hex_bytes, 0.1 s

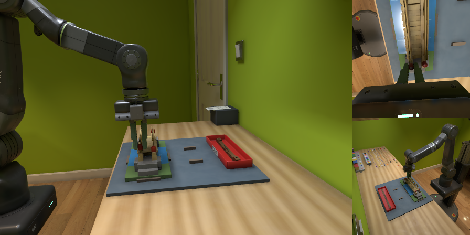R -107 208 656, 0 100 0, 99 0 11, 13. Base. Camera 1148, -1 21 98, 100 4 0

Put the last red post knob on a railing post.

8017FF822800800800FFF800800800
